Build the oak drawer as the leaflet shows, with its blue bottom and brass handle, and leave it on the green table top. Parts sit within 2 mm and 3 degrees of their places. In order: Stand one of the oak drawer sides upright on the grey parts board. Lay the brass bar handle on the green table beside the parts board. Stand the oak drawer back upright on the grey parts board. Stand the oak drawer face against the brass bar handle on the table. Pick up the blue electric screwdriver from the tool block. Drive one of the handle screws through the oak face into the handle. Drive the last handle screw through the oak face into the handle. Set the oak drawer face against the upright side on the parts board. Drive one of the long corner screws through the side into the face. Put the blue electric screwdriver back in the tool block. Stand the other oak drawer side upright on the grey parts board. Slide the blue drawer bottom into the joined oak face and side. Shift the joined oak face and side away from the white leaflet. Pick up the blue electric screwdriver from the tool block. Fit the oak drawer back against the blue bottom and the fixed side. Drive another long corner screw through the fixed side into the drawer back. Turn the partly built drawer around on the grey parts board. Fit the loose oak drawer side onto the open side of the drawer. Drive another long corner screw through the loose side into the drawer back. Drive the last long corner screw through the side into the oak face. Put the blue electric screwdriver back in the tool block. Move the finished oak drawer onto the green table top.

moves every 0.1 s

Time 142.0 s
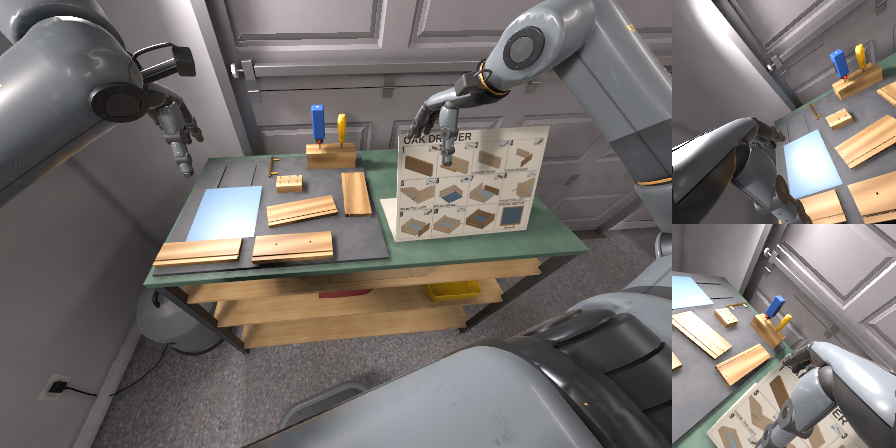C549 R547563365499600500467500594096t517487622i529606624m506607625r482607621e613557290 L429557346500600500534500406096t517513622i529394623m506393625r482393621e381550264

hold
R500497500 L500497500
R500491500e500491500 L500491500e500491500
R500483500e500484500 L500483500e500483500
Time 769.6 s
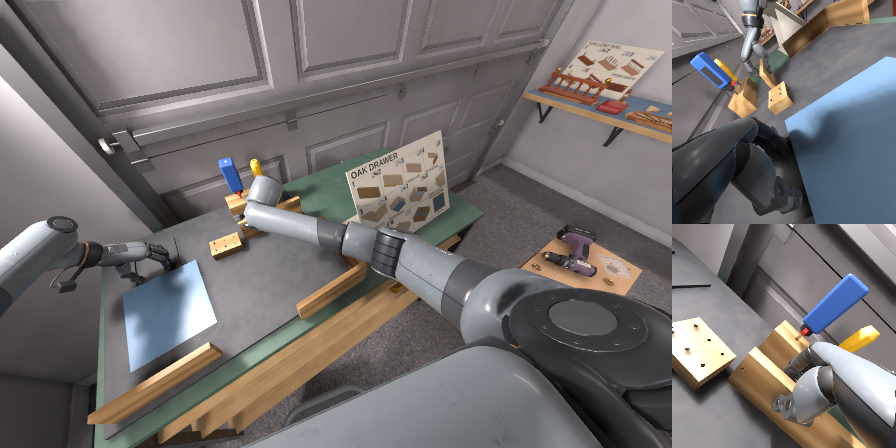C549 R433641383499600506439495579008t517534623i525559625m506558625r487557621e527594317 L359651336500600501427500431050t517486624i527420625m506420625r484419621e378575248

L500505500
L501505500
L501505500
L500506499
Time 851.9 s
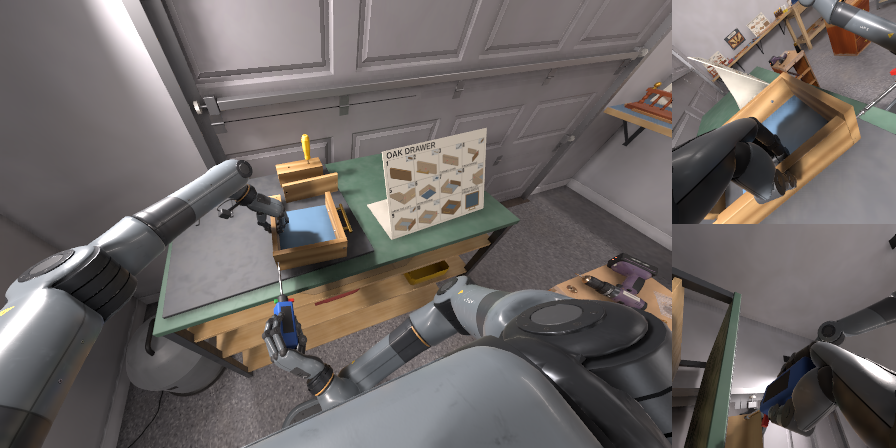C549 R464647301474500597421443478036t517523623i526573625m506577624r485569621e562613298 L446642371495600497402495482008t517468624i524442625m506443624r487444621e411572287

hold
R500500500
R499500502
R499499502
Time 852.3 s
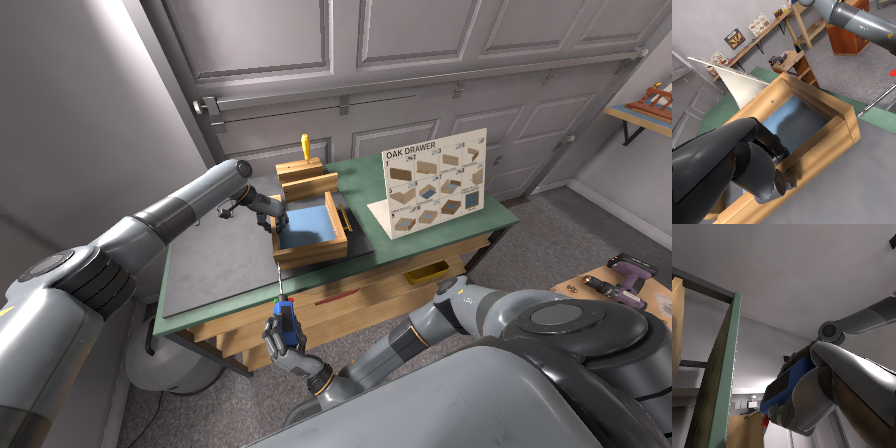C549 R464648301474500597421443478036t517523623i526573625m506577624r485569621e562613298 L446642371495600497402495482008t517467624i524442625m506443624r487444621e411572287

hold
R500499502
hold
R499499503
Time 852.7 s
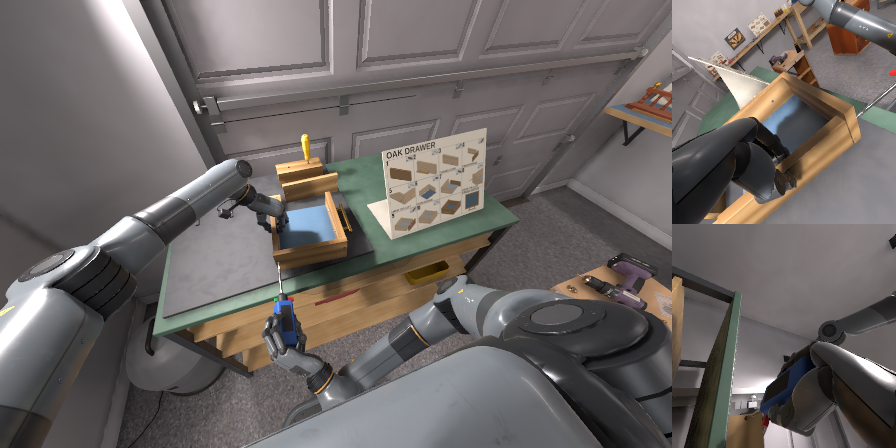C549 R464647302474500596421443478036t517523623i526573625m506577624r485569621e562613298 L446642371495600497402495482008t517468624i524442625m506444624r487444621e411572287

hold
hold
hold
R500499503
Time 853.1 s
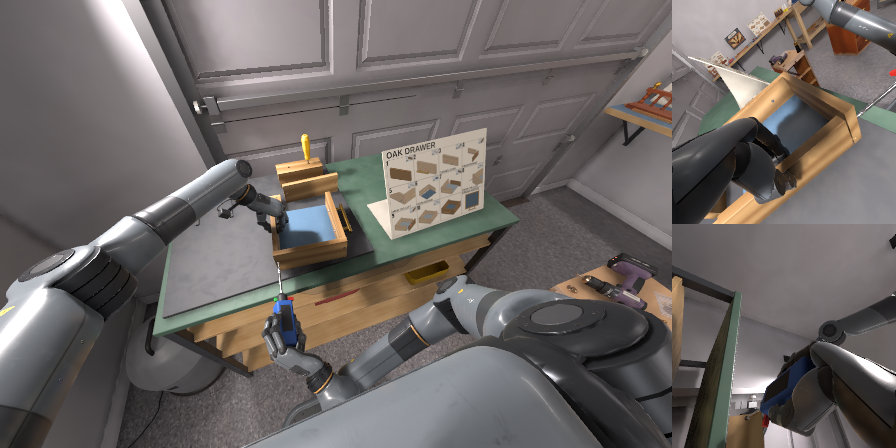C549 R464647302474500596421443478036t517523623i526573625m506577624r485569621e561613298 L445642371495600497402495482008t517468624i524442625m506444624r487444621e411572287

hold
Lm500520488
hold
hold
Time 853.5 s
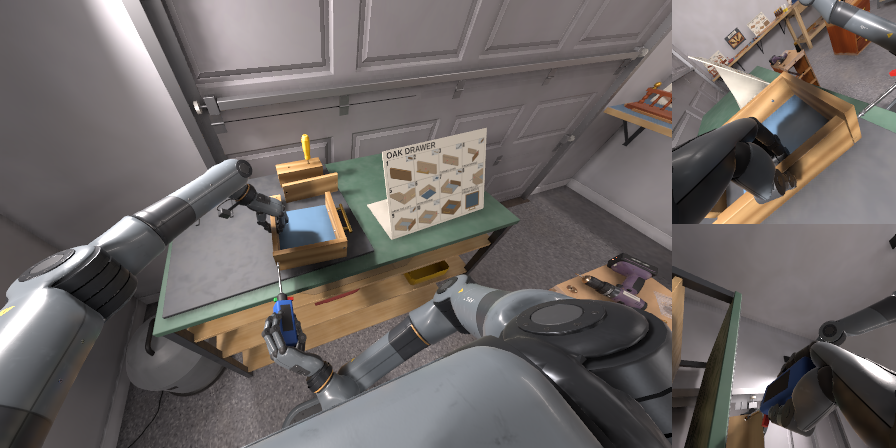C549 R464647302473500596421443478036t517523623i526573625m506577624r485569621e562613298 L445642371495600497402495482008t517467624i524442625m506444624r487444621e411572287

R500499503
hold
hold
R500499503
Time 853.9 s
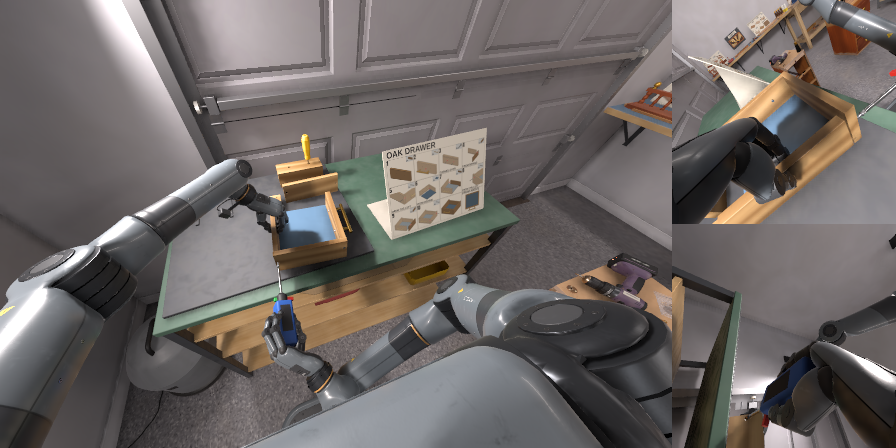C549 R464647302473500596421443478036t517523623i526573625m506577624r485569621e562613299 L445642371495600497402495482008t517468624i524442625m506443624r487444621e411572287

R499499504
hold
R500499503
hold
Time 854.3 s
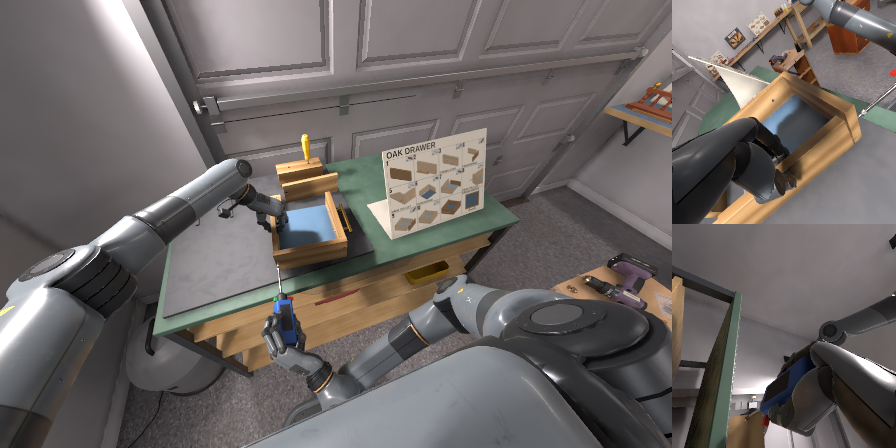C549 R464648302473500596421443478036t517523623i526573625m506577624r485569621e562613298 L445642371495600497402495482008t517467624i524442625m506443624r487444621e411572287

hold
R500499504
hold
hold
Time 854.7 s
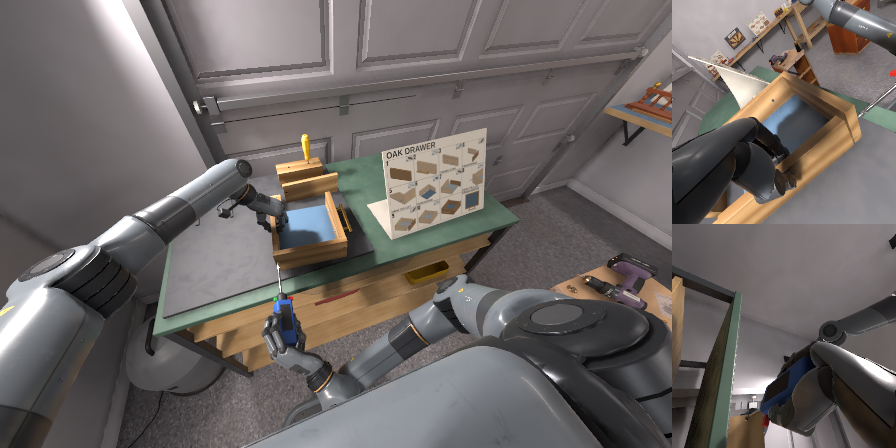C549 R464648302473500596421443478036t517523623i526573625m506577624r485569621e562613299 L445642371495600498402495482008t517467624i524442625m506443624r487444621e411572287

hold
hold
hold
hold
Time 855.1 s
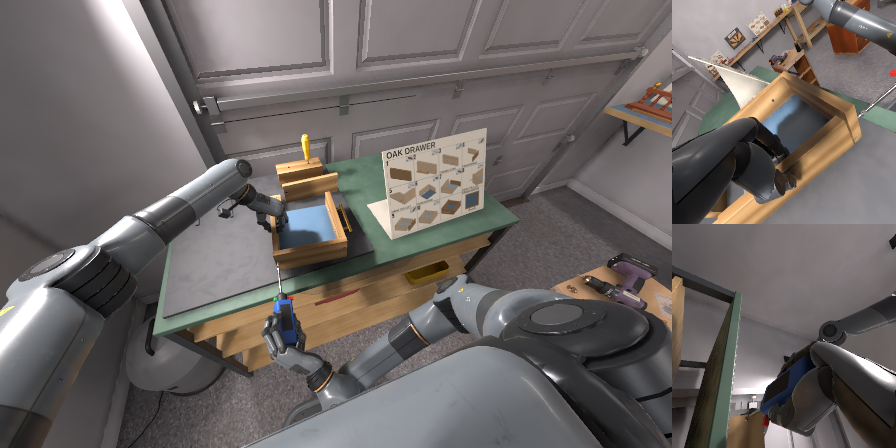C549 R464648302473500596421443478036t517523623i526573625m506577624r485569621e562613299 L445642371495600498402495482008t517467624i524442625m506443624r487444621e411572287

hold
hold
hold
hold
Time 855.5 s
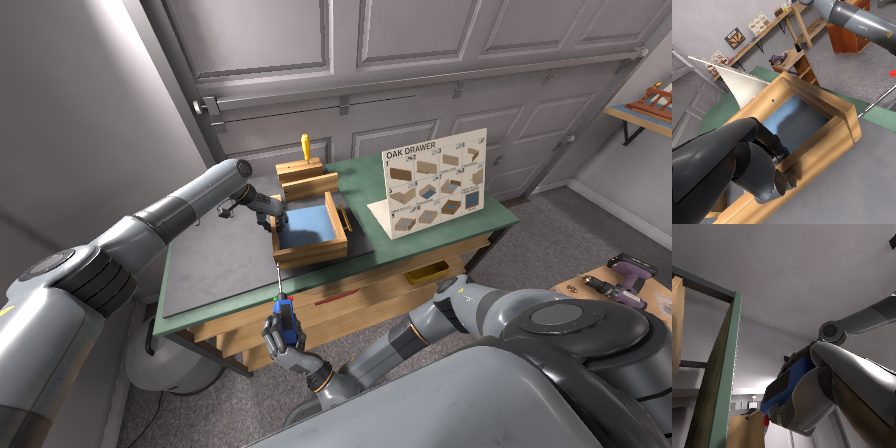C549 R464648302473500596421443478036t517523623i526573625m506577624r485569621e562613299 L445642371495600498402495482008t517467624i524442625m506443624r487444621e411572287

hold
hold
hold
hold
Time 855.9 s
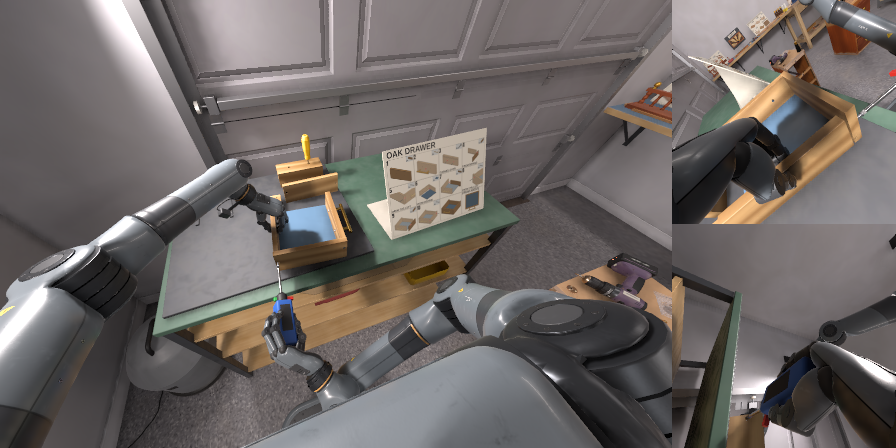C549 R464648302473500596421443478036t516523623i526573625m506577624r485569621e562613299 L445642371495600498402495482008t517467624i524442625m506443624r487444621e411572287

R500499503500501501500
hold
R500499502
hold
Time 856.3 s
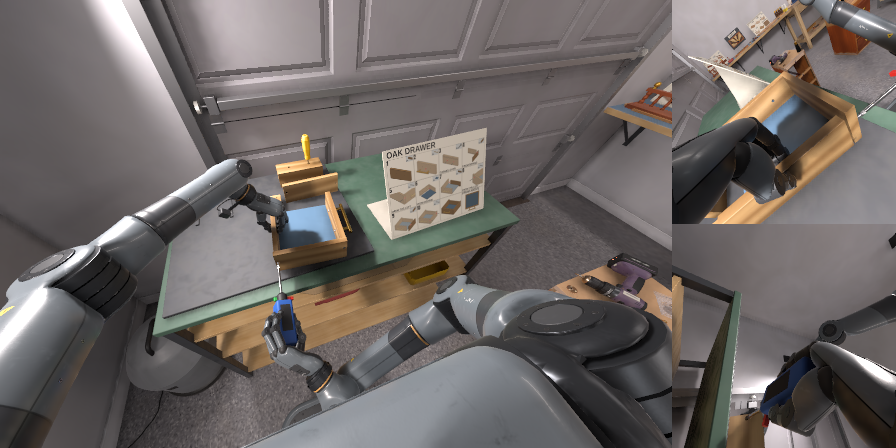C549 R464648302474500596421442478036t516523623i526573625m506577624r485569621e561613298 L445642371495600497402495482008t517467624i524442625m506443624r487444621e411572287

R500499501
hold
hold
hold
hold
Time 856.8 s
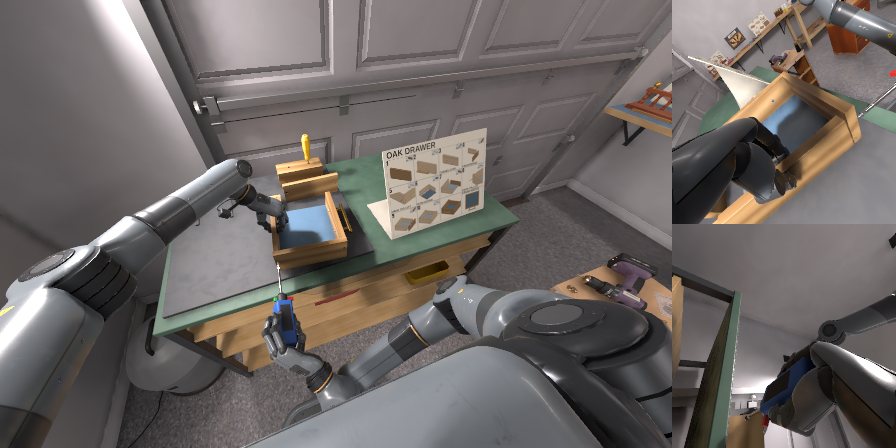C549 R464648302474500596421442478036t516523623i526573625m506577624r485569621e561613298 L445642371495600497402495482008t517467624i524442625m506443624r487444621e411572287

R501499501
R501499500
hold
hold
